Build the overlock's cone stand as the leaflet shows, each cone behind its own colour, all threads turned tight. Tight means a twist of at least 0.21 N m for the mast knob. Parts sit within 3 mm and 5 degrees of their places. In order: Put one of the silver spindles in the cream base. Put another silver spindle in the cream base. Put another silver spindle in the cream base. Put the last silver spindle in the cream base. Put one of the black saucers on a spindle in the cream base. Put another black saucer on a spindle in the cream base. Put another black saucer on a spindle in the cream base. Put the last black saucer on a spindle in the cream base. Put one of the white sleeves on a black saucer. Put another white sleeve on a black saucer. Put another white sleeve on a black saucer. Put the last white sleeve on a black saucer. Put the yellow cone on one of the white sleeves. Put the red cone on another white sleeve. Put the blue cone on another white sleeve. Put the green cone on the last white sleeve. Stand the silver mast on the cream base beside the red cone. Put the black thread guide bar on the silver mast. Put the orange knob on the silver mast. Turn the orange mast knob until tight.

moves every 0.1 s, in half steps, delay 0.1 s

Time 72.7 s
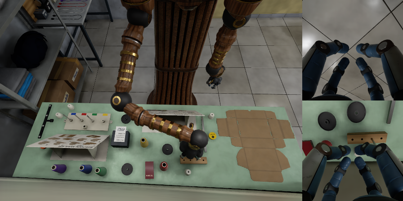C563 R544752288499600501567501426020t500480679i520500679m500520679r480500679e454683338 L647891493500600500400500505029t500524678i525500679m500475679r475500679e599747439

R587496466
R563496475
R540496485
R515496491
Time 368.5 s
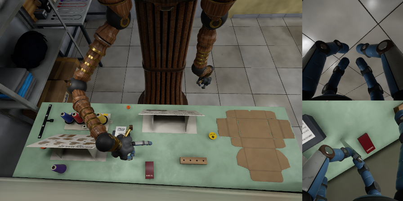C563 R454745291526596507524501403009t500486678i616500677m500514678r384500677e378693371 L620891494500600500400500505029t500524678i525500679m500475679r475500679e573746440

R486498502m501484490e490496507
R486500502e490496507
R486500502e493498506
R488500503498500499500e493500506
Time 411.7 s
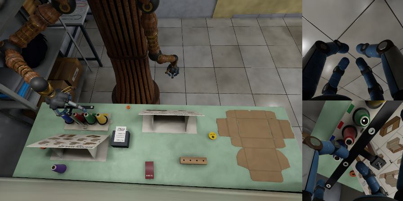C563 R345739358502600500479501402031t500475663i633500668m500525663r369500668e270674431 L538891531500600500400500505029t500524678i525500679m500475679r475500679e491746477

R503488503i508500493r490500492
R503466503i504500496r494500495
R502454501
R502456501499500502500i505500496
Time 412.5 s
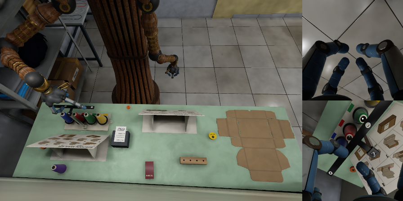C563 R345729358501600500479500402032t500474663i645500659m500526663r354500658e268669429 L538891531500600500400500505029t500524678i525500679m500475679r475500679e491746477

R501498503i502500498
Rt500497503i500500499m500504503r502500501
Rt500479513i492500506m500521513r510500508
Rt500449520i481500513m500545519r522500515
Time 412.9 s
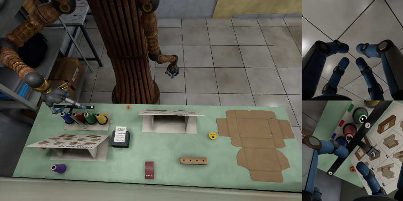C563 R345729358501600500479500402035t500472665i642500661m500527664r356500659e268669429 L538891531500600500400500505029t500524678i525500679m500475679r475500679e490746477

Rt500435514i474500514m500566514r530500517
Rt500440503i481500509m500561504r527500514
Rt500462496
Ri494500501m500522496
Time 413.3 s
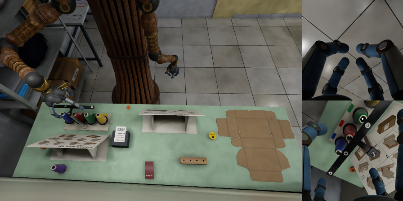C563 R345729358501600500479500402174t500401681i614500678m500595682r386500677e268669429 L538891531500600500400500505029t500524678i525500679m500475679r475500679e490746477

hold
hold
hold
R518484508500494500500t500509500i494500500m500494500r506500500
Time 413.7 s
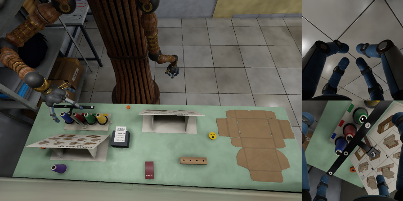C563 R345729358501600500479500402196t500390679i610500678m500609679r390500679e268669429 L538891531500600500400500505029t500524678i525500679m500475679r475500679e490746477

R538470517500488500500t500513500i488500500m500488500r512500500
R562470527500480500500t500512500i488500500m500488500r512500500
R582478538500474500500t500508500i488500500m500489500r511500500
R591492547500472500500t500505500i488500500m500489500r511500500e531500450
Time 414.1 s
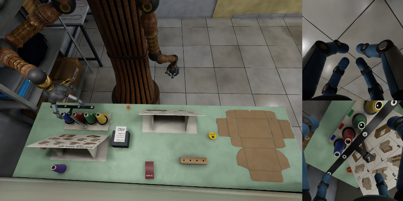C563 R355724362501600500491500400175t500403679i598500679m500597679r402500679e272668422 L538891531500600500400500505029t500524678i525500679m500475679r475500679e490746477

R594506550500470500500t500504500i488500500m500489500r511500500e534502447
R593512552500470500500t500505500i488500500m500489500r511500500e538500444
R590514553502470501500t500507500i488500500m500489500r511500500e538472434
R587524551502472501500t500508500i488500500m500489500r512500500e542474433
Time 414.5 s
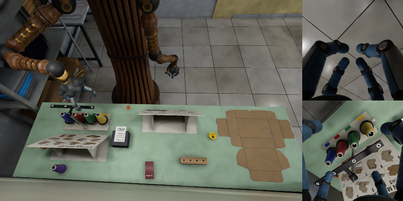C563 R373725372501600500511500401158t500408679i585500679m500586679r413500679e278668412 L538891531500600500400500505029t500524678i525500679m500475679r475500679e490746477

R586536547501472498500t500508500i488500500m500489500r512500500
R583550541501474498500t500509500i488500500m500489500r512500500
R576560536501476498500t500509500i488500500m500488500r512500500
R571566531501476498500t500509500i488500500m500488500r512500500
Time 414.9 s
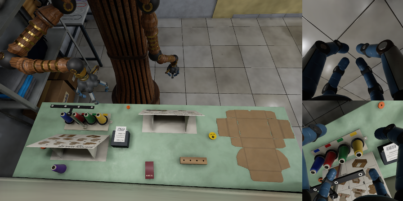C563 R392734382500600500532500405135t500418679i571500679m500573679r427500679e290668399 L538891531500600500400500505029t500524678i525500679m500475679r475500679e491746477

R572568525498478499500t500509500i488500500m500488500r512500500e564536465
R574570522498478499500t500510500i488500500m500488500r512500500e568534464
R574570515500478500500t500511500i488500500m500488500r512500500e571536468
R575570509501478498500t500512500i488500500m500487500r512500500e573536473
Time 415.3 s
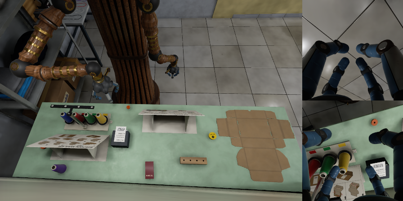C563 R410751388499600500550501414106t500432679i555500679m500557679r443500679e309679389 L538891531500600500400500505029t500524678i525500679m500475679r475500679e491746477

R575570504499480497500t500512500i488500500m500487500r513500500e572542481
R571566498498482499500t500513500i488500500m500487500r513500500e568550490
R563560495498482499500t500513500i488500500m500487500r513500500
R546544494499486497500t500513500i488500500m500487500r513500500
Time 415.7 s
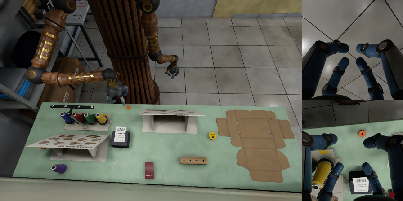C563 R427767388499600501563502422075t500447679i541500679m500542679r458500679e326688385 L538891531500600500400500505029t500524678i525500679m500475679r475500679e490746477

R528528495499492497500t500513500i495500500m500494500r506500500
R512512497t500513500i494500500m500494500r506500500
R502502501t500504499i498500499m500497499r503500499
Rt500506497i487500495m500487495r513500495
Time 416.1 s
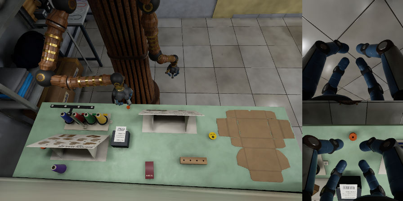C563 R433772387499600501567501426050t500464679i533500679m500533679r467500679e330690384 L538891531500600500400500505029t500524678i525500679m500475679r475500679e491746477

R497498501498500499500t500503500i499500500m500499500r501500500
hold
Rt500502501m500505502r495500502
R499506502t500504498i495500498m500495498r505500498
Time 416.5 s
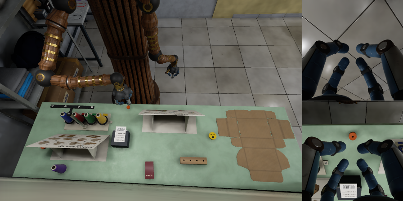C563 R432772387499600500567500426043t500467679i530500678m500530679r470500679e329690385 L538891531500600500400500505029t500524678i525500679m500475679r475500679e491746477

R499526502t500502500i501500500m500501500r499500500
R498548504
R498568504
R500576504e509526515
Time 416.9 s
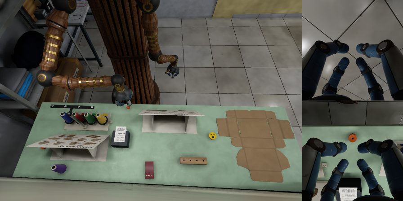C563 R432780387499600500567501426041t500469679i530500678m500530678r470500678e330694387 L538891531500600500400500505029t500524678i525500679m500475679r475500679e491746477

R500568504
R498556504
R497550503
R497544503
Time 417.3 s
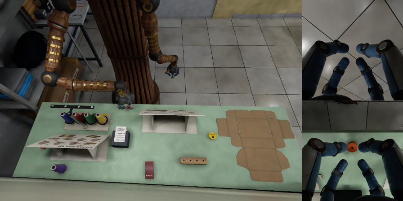C563 R432795387499600500567501426042t500469679i531500678m500531679r469500679e333699390 L538891531500600500400500505029t500524678i525500679m500475679r475500679e491746477

R499536502
R499524502
R499512502
hold
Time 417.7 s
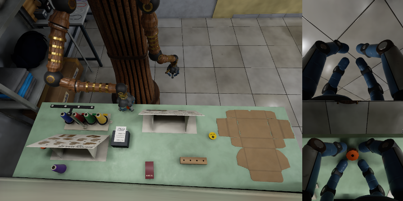C563 R432802387499600500567501426042t500469679i531500678m500531679r469500679e333702392 L538891531500600500400500505029t500524678i525500679m500475679r475500679e491746477

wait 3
R497498501
hold
hold
Rt500502500i499500500m500499500r501500500
Rt500507500i494500500m500493500r507500500
Rt500511500i489500500m500489500r511500500
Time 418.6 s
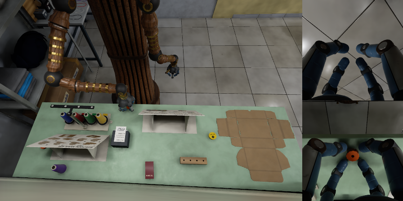C563 R432802387500600500567500426039t500471679i530500679m500530679r470500679e333702392 L538891531500600500400500505029t500524678i525500679m500475679r475500679e491746477

Rt500502499i497500499m500496499r503500499
Rt500510495i486500493m500486493r514500493
Rt500518489i475500485m500474484r525500485
R497498501t500525486i466500479m500466478r533500479
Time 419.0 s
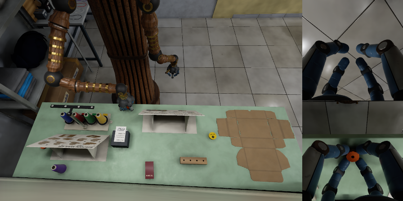C563 R432802387500600500567500426025t500478677i523500677m500523677r478500677e333702392 L538891531500600500400500505029t500524678i525500679m500475679r475500679e491746477

R497478501t500522487i468499480e495486491
R499454502i470498481m503468479e491478485
R497428501500498500500i472496482m505469480r532503479e487470481
R494408499500496500500e482460477
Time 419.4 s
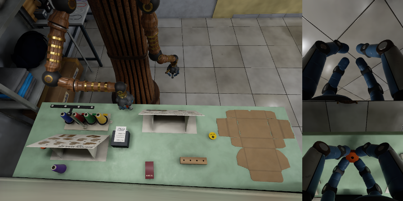C563 R432796388500600500567500426022t500480677i520502676m497521677r478498677e332699390 L538891531500600500400500505029t500524678i525500679m500475679r475500679e491746477

R485400494500486500500r532504479e476448474
R473404488502474501500e468436473
R462416481502468501500e463432475
R459432480500464500500e462434481
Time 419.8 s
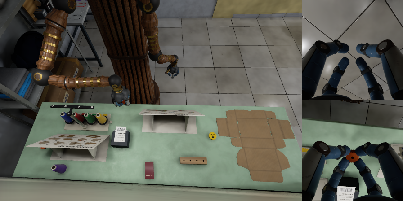C563 R427773385500600500579500439022t500480677i520502676m498521677r479499677e324684384 L538891531500600500400500505029t500524678i525500679m500475679r475500679e491746477

R459440480500462500500
R459442480502464501500i471495482m506469480r532504479
R458442481502464501500
R458442481501462503500
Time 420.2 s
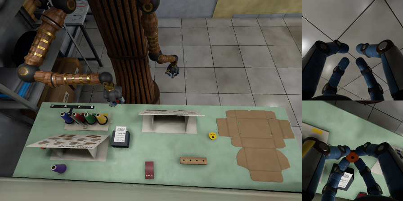C563 R418760380501600500593499464022t500479677i521501677m499521677r479499677e315671382 L538891531500600500400500505029t500524678i525500679m500475679r475500679e491746477

R461442480499462502500
R461442480500464500500t499521487i469497480r530504480e465434500
R459442480502464501500
R459442480502464501500
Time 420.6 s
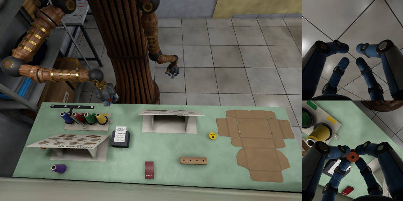C563 R409747375500600499600500492022t500480677i521500677m500521677r480501676e307656382 L538891531500600500400500505029t500524678i525500679m500475679r475500679e491746477

R461444480500464500500
R460444482500464500500
R458448481502464501500
R459454480502464501500e469446517
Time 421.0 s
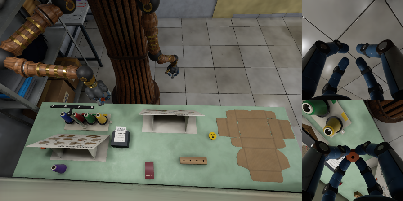C563 R400734370500600500598500520022t500480677i521500677m501521677r480501676e298645385 L538891531500600500400500505029t500524678i525500679m500475679r475500679e491746477

R461460480500464500500e472454518
R461466480499464502500
R461472480500464500500
R461478480500464500500
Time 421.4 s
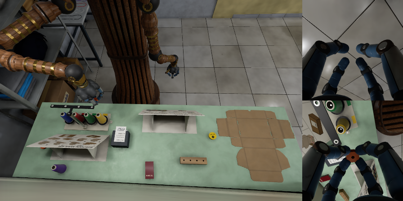C563 R391727365500600500588500547022t500480677i521500677m501521677r480501676e292636390 L538891531500600500400500505029t500524678i525500679m500475679r475500679e491746477

R461482480500462500500i468498478m502468479r530502480
R461482480500464500500
R461482480499464502500e478476521
R460484482499464502500e480476520
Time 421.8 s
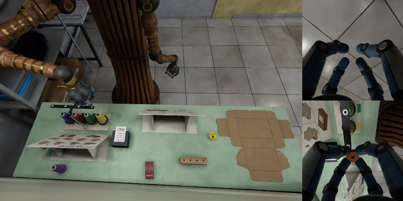C563 R382723361500600500571500570022t500480677i521500677m500521677r480500676e286632395 L538891531500600500400500505029t500524678i525500679m500475679r475500679e491746477

R460484482500464500500e476482524
R461484480500464500500e480486522
R461484480500464500500e482486521
R461484480499464502500
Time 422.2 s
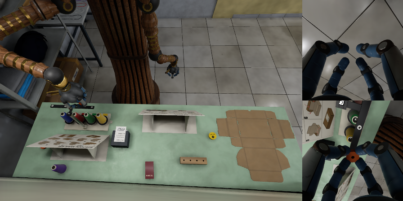C563 R374720356500600500552500586022t500480677i521500677m500521677r480500676e282629399 L538891531500600500400500505029t500524678i525500679m500475679r475500679e491746477

R461484480499464502500
R462482483500464500500
R460482482500464500500
R461484480498462499500e484488521
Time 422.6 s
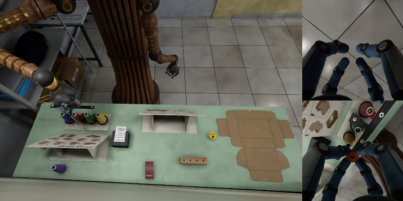C563 R365717352500600500526500597022t500480677i521500677m500521677r480500676e278626404 L538891531500600500400500505029t500524678i525500679m500475679r475500679e491746477

R462484481500462500500
R461484480499464502500
R462484481499466502500
R466484483500468500500
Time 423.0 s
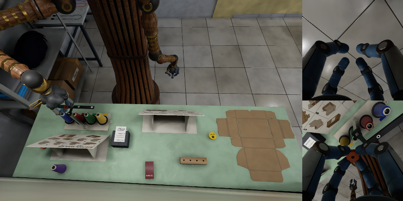C563 R355713346500600500494500600022t500480677i521500677m500521677r480500676e274624409 L538891531500600500400500505029t500524678i525500679m500475679r475500679e491746477

R474486489500474500500
R484492493500482500500
R491496496i468499478r529502481
R497496501499498502500e500496500
